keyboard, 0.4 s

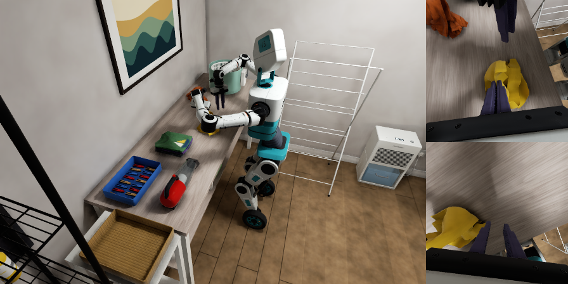R 54 1007 1689, 7 99 -11, 84 0 54, 34. L -62 986 1547, 18 88 45, 94 -1 -35, 2. Base. Camera 1111, 0 62 78, 100 0 0

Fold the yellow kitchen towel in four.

R> f2 s4 L> a2 r3 i1 e1 x1
